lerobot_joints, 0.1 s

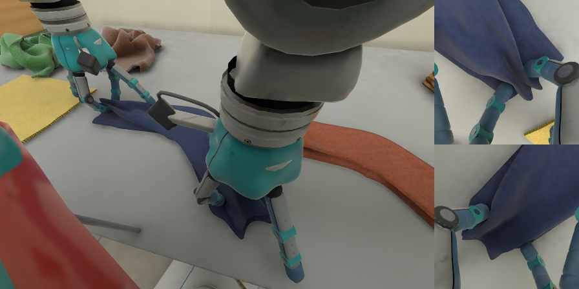R joints 77 4 -86 106 70 -85 148, 226 63 23, 0 0 -100, 86 -50 0, 50, tips 0 -32 123, 95 0 110, 0 32 123, -97 0 108. L joints 17 92 -46 138 67 -68 82, 249 388 22, 0 0 -100, -91 -42 0, 18, tips 0 31 122, 86 0 116, 0 -1 121, -85 0 116. Torso joints 419. Base. Head 34 52. Camera 139 43 225, 51 35 -78, 56 -83 0
{"right_j1.pos": 77.2, "right_j2.pos": 4.1, "right_j3.pos": -86.5, "right_j4.pos": 105.8, "right_j5.pos": 70.1, "right_j6.pos": -85.3, "right_j7.pos": 147.9, "right_grip.pos": 40, "right_thumb_x.pos": 0.0, "right_thumb_y.pos": -31.9, "right_thumb_z.pos": 123.3, "right_index_x.pos": 95.1, "right_index_y.pos": 0.0, "right_index_z.pos": 109.6, "right_middle_x.pos": 0.0, "right_middle_y.pos": 31.6, "right_middle_z.pos": 123.3, "right_ring_x.pos": -96.5, "right_ring_y.pos": 0.0, "right_ring_z.pos": 108.3, "left_j1.pos": 17.3, "left_j2.pos": 91.9, "left_j3.pos": -46.0, "left_j4.pos": 138.3, "left_j5.pos": 67.0, "left_j6.pos": -68.1, "left_j7.pos": 81.8, "left_grip.pos": 14, "left_thumb_x.pos": 0.0, "left_thumb_y.pos": 30.7, "left_thumb_z.pos": 122.0, "left_index_x.pos": 85.9, "left_index_y.pos": 0.0, "left_index_z.pos": 116.1, "left_middle_x.pos": 0.0, "left_middle_y.pos": -0.5, "left_middle_z.pos": 121.3, "left_ring_x.pos": -85.5, "left_ring_y.pos": 0.0, "left_ring_z.pos": 116.4, "t1.pos": 419.4, "forward.pos": 0.0, "left.pos": 0.0, "turn_left.pos": 0.0, "pan.pos": 34.3, "tilt.pos": 51.6}

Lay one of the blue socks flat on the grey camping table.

{"right_j1.pos": 77.2, "right_j2.pos": 4.1, "right_j3.pos": -86.5, "right_j4.pos": 105.8, "right_j5.pos": 70.1, "right_j6.pos": -85.3, "right_j7.pos": 147.9, "right_grip.pos": 47, "right_thumb_x.pos": 0.0, "right_thumb_y.pos": -37.9, "right_thumb_z.pos": 123.3, "right_index_x.pos": 96.5, "right_index_y.pos": 0.0, "right_index_z.pos": 108.3, "right_middle_x.pos": 0.0, "right_middle_y.pos": 37.6, "right_middle_z.pos": 123.3, "right_ring_x.pos": -96.6, "right_ring_y.pos": 0.0, "right_ring_z.pos": 108.6, "left_j1.pos": 17.2, "left_j2.pos": 91.9, "left_j3.pos": -46.0, "left_j4.pos": 138.4, "left_j5.pos": 67.0, "left_j6.pos": -68.1, "left_j7.pos": 81.8, "left_grip.pos": 47, "left_thumb_x.pos": 0.0, "left_thumb_y.pos": 36.7, "left_thumb_z.pos": 123.0, "left_index_x.pos": 95.9, "left_index_y.pos": 0.0, "left_index_z.pos": 108.1, "left_middle_x.pos": 0.0, "left_middle_y.pos": -37.5, "left_middle_z.pos": 123.3, "left_ring_x.pos": -96.5, "left_ring_y.pos": 0.0, "left_ring_z.pos": 108.4, "t1.pos": 419.4, "forward.pos": 0.0, "left.pos": 0.0, "turn_left.pos": 0.0, "pan.pos": 34.3, "tilt.pos": 51.6}
